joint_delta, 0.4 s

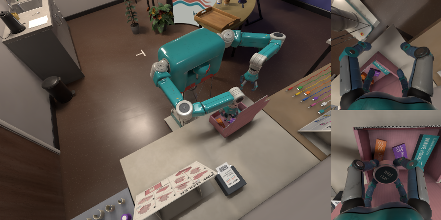R joints 80 23 -64 87 80 -97 33, 449 -21 123, -1 0 -100, 72 70 -1, 47, tips 0 -29 123, 30 0 122, 0 32 123, -31 0 122. L joints 67 65 -53 130 92 -97 -12, 353 233 166, 1 0 -100, -1 100 0, 84, tips 0 49 123, 49 0 123, 0 -49 123, -49 0 123. Torso joints 406. Base. Camera 765 -564 1035, -53 21 -82, 51 85 -11

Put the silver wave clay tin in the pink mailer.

R515398481396473527498485t500514495i481500493m500480493r519500493 L500500500500500500500499i500500500m500500500r500500500 B500500500
